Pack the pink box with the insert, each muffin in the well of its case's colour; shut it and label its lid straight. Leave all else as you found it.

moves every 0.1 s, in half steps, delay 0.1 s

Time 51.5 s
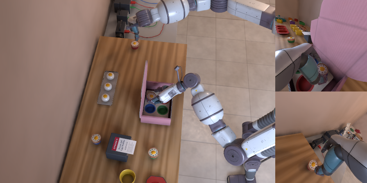C556 R491862603500600500464500593041t522516654i521600655m509554593e615796603 L520879496440571538554500584041t521484653i521400655m508445593e626880409

L509408483498500498500e466480504
L506422460496500494500e473482485
L502452426493502490500e484486455
L497482398491504488500e496490426
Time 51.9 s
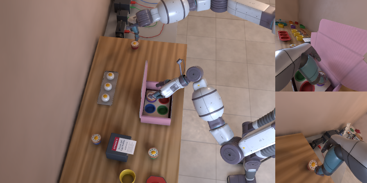C556 R491862603500600500464500593041t522516654i521600655m509554593e615796603 L521862493441572537554501584041t521484653i521400655m508446593e620877409

L496500380491504486500e505494412
L495502376491504486500e509490409
L495504376489504485500e511486407
L496502378489504485500e511482409
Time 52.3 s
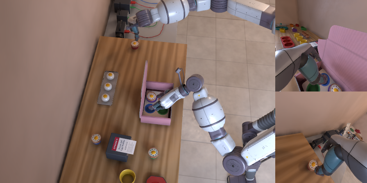C556 R491862602500600500464500593041t522516654i521600655m509554593e615797603 L521860471449579534556501583041t521484653i521400655m508446593e621875392

L496506378489504485500e513480409
L496504378489504487500e515478409
L493504376489504487500e517474411
L493504376489504487500e519470413
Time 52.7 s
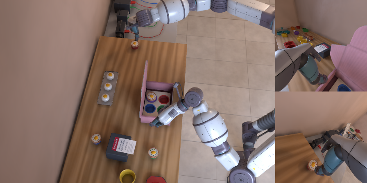C556 R491862603500600500464500593041t522516654i521600655m509554593e615797603 L521861446458586530559501581041t521484653i521400655m508446593e624871374

L496504378489504485500e522466415
L496504380489504485500e522464419
L496504384491502486500e522464423
L497504400491502488500
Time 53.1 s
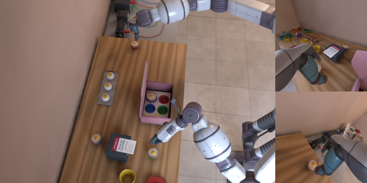C556 R491862603500600500464500593041t522516654i521600655m509554593e615796603 L520862418468592524562501579041t521484653i521400655m508446593e630863353

L498502428494502492500
L498500460
L499502486498500498500
hold
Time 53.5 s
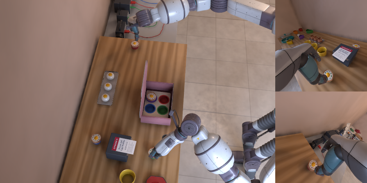C556 R491862602500600500464500593041t522516654i521600655m509554593e615796603 L520863406473594521562500578041t521484653i521400655m508446593e632860347

L498498502
hold
hold
hold
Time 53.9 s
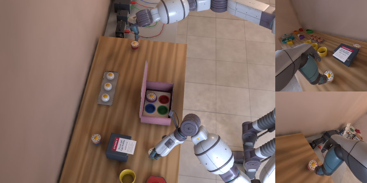C556 R491862603500600500464500593041t522516654i521600655m509554593e615796603 L520863405473594521562500578041t521484653i521400655m508446593e632860347

L498512504t500503500i500496500
L497526510t500504500
L495548518
L493560522
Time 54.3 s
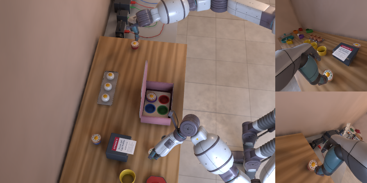C556 R491862603500600500464500593041t522516654i521600655m509554593e615797603 L519868407473594521562500578046t521487653i521397655m508446593e633862348

L495564520i500499500e515516513
L495558514e512512507
L496546508
L498540504
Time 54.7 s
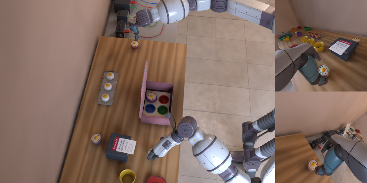C556 R491862603500600500464500593041t522516654i521600655m509554593e615796603 L518878410473594521562500578047t521488653i521396655m508446593e634864350

L498524500
L498516500
L500510500
hold
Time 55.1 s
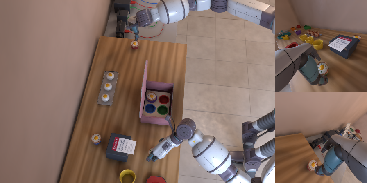C556 R491862603500600500464500593041t522516654i521600655m509554593e615796603 L518883411473594521562500578047t521488653i521396655m508446593e636866351

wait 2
L500504500t500496500i500504500
L500508500t500492500i500507500
L500508500t500489500i500510500
Lt500489500i501511500
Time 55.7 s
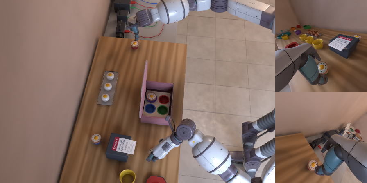C556 R491862603500600500464500593041t522516654i521600655m509554593e615796603 L518884411473594521562500578039t521483653i521401655m508446593e637867351

Lt500490500i501511500
Lt500503500i501507500
Lt501500500i500502500m500500499
Lt500496499i500504499m500500496
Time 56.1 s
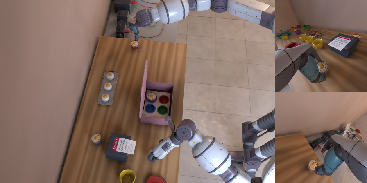C556 R491862603500600500464500593041t522516654i521600655m509554593e615796603 L518884410473594521562500578030t521478653i522408655m508446593e637867351

Li500502499
Lt500492499i500505499m500500496
Li501506499m500500496
L500496500m500500496
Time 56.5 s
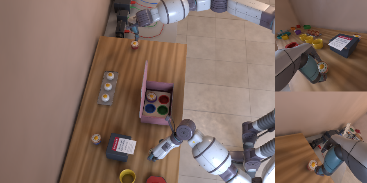C556 R491862603500600500464500593041t522516654i521600655m509554593e615796603 L518885411473594521562500578030t521477653i522408654m508446589e637867351

L500486500m500500496
L500468500m500500496
L500438500e476484495
L500412502m500499497e464476498
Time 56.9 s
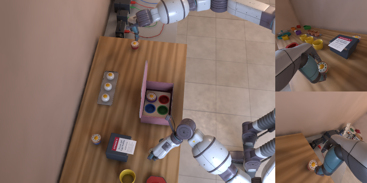C556 R491862603500600500464500593041t522516654i521600655m509554593e615796603 L518882411473594521562500578028t521476653i522409654m509446584e636866351

L505402516500498500500e454478510
L512412535500496500500e451488529
L522440569500492498500e451504553
L527466591500490498500e454514571
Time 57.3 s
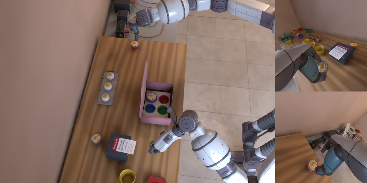C556 R492862602500600500464500593041t522516654i521600655m509554593e615797603 L519863415472594520561501579028t521475653i522410654m509445581e626863356

L522484581500492500500e465514562
L517496551500494500500
L510498530
L509496526500498498500
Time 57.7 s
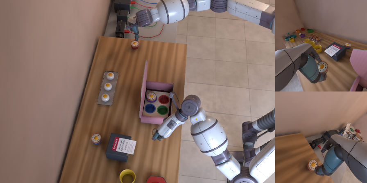C556 R491863603500600500464500593041t522516654i521600655m509554593e615797603 L523860428471594519556500583027t521475653i522410654m509445581e621865365

L509498528500498498500
L509500528500496500500
L504492538500498502500e468470492
L504490540e433406437
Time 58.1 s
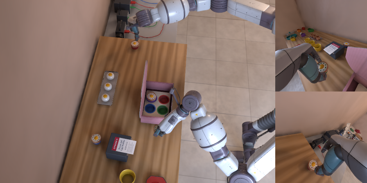C556 R491862602500600500464500593041t522516654i521600655m509554593e615797603 L525859433471594519555500584027t521475653i522410654m509445581e619866369

L507494526500496500500t502495500e417364408
L513504525500494498500e424372432
L514504537502494496500e426384466
L513498551502494496500e425390490
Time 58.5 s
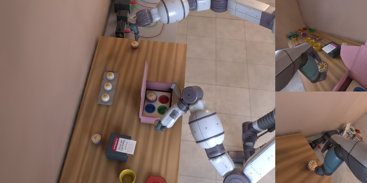C556 R491862602500600500464500593041t522516654i521600655m509554593e615796602 L527859441470594517552501585027t522475653i522410654m509445581e602841356

L513496551502494498500t500495499i500505500e428396504
L515500563502494498500e425398524
L518502575502492498500e420398548
L519500587500490498500i500506499e420398572
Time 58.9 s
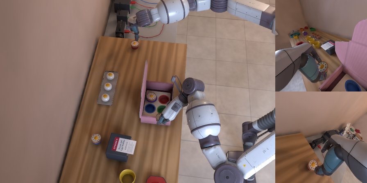C556 R492863603500600500464500593041t522516654i521600655m509554593e615797603 L530859451470594516549501587026t522474653i522410655m509445581e591825358

L521504597500490498500e425406592
L521506601500490498500e433418604
L516504583500492498500e453442591
L511500557500494498500e471464564
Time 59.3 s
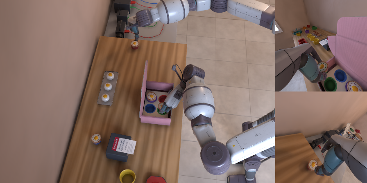C556 R491862603500600500464500593041t522516654i521600655m509554593e615797603 L533860469468594514543501591026t522474653i522411655m509445581e576807375

L505500526e488484531
hold
hold
hold
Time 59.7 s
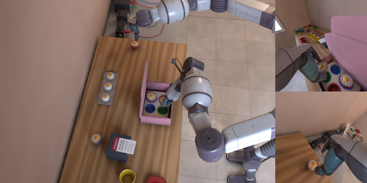C556 R491862603500600500464500593041t522516654i521600655m509554593e615796603 L535861477469594513540501592026t522474653i522411655m509445581e572802383

hold
R500514500t500496500i500504500 L500510502
R500528498 L498524502
R502550496 L498542502
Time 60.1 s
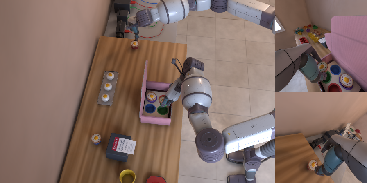C556 R491863603500600500464500593042t522515654i521601655m509554593e615797602 L535861477469594513540500592026t522474653i522411654m509445581e572802383

R500562496 L496554504e504524508
R502566496 L496562502e504524508
R502560498 L496560502e504526506
R502546500 L500556500e506526504
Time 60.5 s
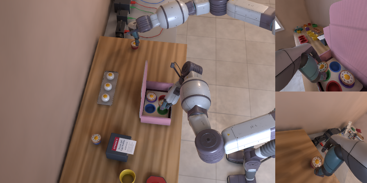C556 R492874602500600500464501593047t521512654i521604655m509554593e614802600 L534871477469594513540500592026t522474653i522411654m509445581e573807384

R500538500 L502550502e506524506
R500524498 L502536500
R500518500 L502526500
L500516498
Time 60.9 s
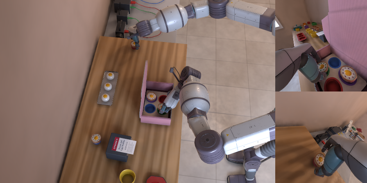C556 R492882602500600500464500593047t521512654i521604655m509554593e614805599 L534882477469594513540500592026t522474653i522411654m509445581e575812385

R500502500 L500508500
L500504500
hold
hold
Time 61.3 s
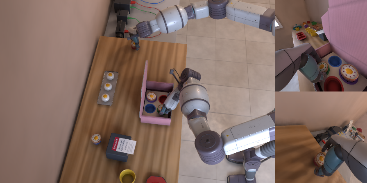C556 R492883602500600500464500593047t521512654i521604655m509554593e614805599 L534883477469594513540500592026t522474653i522411654m509445581e575813386

hold
Rt500504500i500497500 Lt500497500i500503500
Rt500507500i500493500 Lt500501500i500500501
Rt500510500i500490500 Li500499500
Rt500511500i501489500 Lt500501500
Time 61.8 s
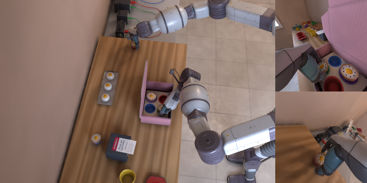C556 R492883602500600500464500593038t522518654i521598655m509554593e614805599 L534883477469594513540500592027t522475653i522410655m509445581e575813386

Rt500510500i501489500 Lt500501500i500499499
Rt500500499i501493500 Lt500501500i500499500
Rt500500499i500497499m500500499 Lt500505500i499494500m500500501
Rt500504499i500496499m500500496 Lt500508500i500491500m500501506
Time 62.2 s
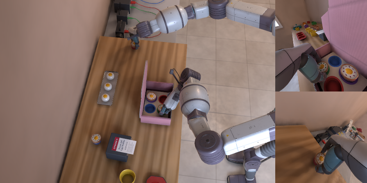C556 R492883602500600500464500593032t521521654i522592655m509554593e614805599 L534883477469594513540500592029t522476653i522409655m509445581e575813386

Li500492500m500500507
Rt501508500i501495500m500500496 Lm500500507
Rm500500496 Lm500500506
Rt501506499i501494499m500500496 Lm500501505
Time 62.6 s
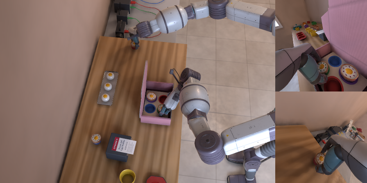C556 R492883602500600500464500593030t522523653i522592655m509554588e614805599 L534883477469594513540500592041t522484653i522400655m509445589e575813386

R500494500m500500496 L500496500
R500482500m500500496 L500486500
R500458500 L502464500
R500430500m500501497 L504440500e492470494
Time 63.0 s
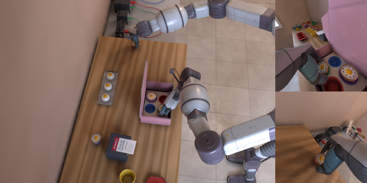C556 R492880602500600500464500593028t522524653i522590654m509554583e614804600 L534880477469594513540500592041t522484653i522400655m509446592e575812385

R504410494 L506420496e489458491
R509406485 L507408490e491452482
R522424467 L502414470500502500500e500454462
R537450440500498498500 L493436440500506500500e510458431
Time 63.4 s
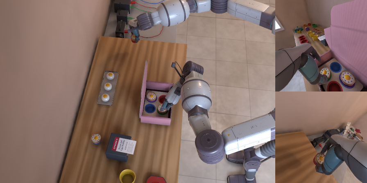C556 R494862599499600500464500593028t522524653i522590654m509555581e616797604 L535863475468594514541500591041t522484653i522400655m509446592e573803381

R550476419500496498500 L481464413500508500500e525464405
R557490405 L470482395502510502500e536470388
R561490401 L458486396502512502500e542468390
R565496400498498498500 L447494403502512502500e545474400
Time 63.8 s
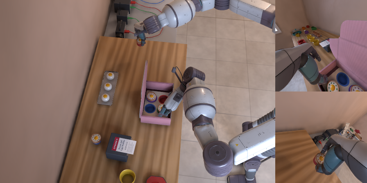C556 R504859581499600500462499593028t522524653i522590654m509555581e620796607 L530858456469594517547500588041t522484653i522400655m509446592e580797361

R563496403 L432494417502512502500e540476420
R561494403498496498500 L414496428502512502500e533478438
R561498401 L405500437502512502500e526484455
R559500399500498496500 L397500441502512504500e520488467
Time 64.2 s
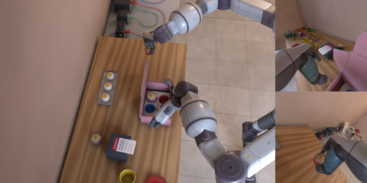C556 R517858562499600500460500592028t522524653i522590654m509555581e621797608 L514857442470593520554499584041t522484653i522400655m509446593e586792348

R553498397500498496500e477500479 L393500446502512504500e515488475
R548500393e467482474 L393502448502512504500e509492485
R542500392498498498500e458464468 L391504452502512504500e504496494
R534500390e448446459 L392504460502512504500e498500504
